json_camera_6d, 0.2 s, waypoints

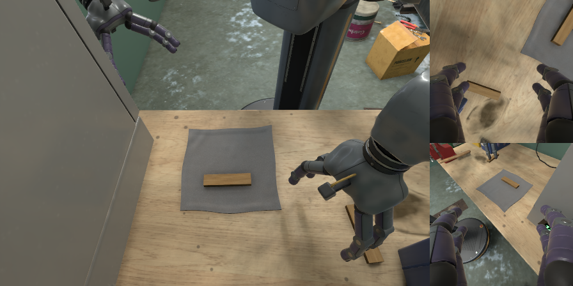R -175 -205 625, 62 75 22, -71 66 -25, 151, tips 22 -87 176, 22 87 176, -22 87 176, -22 -87 176. L 220 129 472, -6 61 79, -41 -74 54, 141, tips 22 80 176, 22 -80 176, -22 -80 176, -22 80 176. Camera 582, -11 -53 -84
{"right": {"position": [-0.175, -0.205, 0.625], "rotation": [0.334, -0.006, -0.943, -0.707, 0.660, -0.255], "gripper": 0.151, "thumb": [0.022, -0.087, 0.176], "index": [0.022, 0.087, 0.176], "middle": [-0.022, 0.087, 0.176], "ring": [-0.022, -0.087, 0.176]}, "left": {"position": [0.220, 0.129, 0.472], "rotation": [-0.912, 0.285, -0.295, -0.406, -0.737, 0.541], "gripper": 0.141, "thumb": [0.022, 0.080, 0.176], "index": [0.022, -0.080, 0.176], "middle": [-0.022, -0.080, 0.176], "ring": [-0.022, 0.080, 0.176]}}

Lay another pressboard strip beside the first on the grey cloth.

{"right": {"position": [-0.175, -0.205, 0.625], "rotation": [0.334, -0.005, -0.942, -0.707, 0.659, -0.255], "gripper": 0.151, "thumb": [0.022, -0.087, 0.176], "index": [0.022, 0.087, 0.176], "middle": [-0.022, 0.087, 0.176], "ring": [-0.022, -0.087, 0.176]}, "left": {"position": [0.250, 0.137, 0.463], "rotation": [-0.963, 0.173, -0.205, -0.260, -0.794, 0.549], "gripper": 0.141, "thumb": [0.022, 0.080, 0.176], "index": [0.022, -0.080, 0.176], "middle": [-0.022, -0.080, 0.176], "ring": [-0.022, 0.080, 0.177]}}
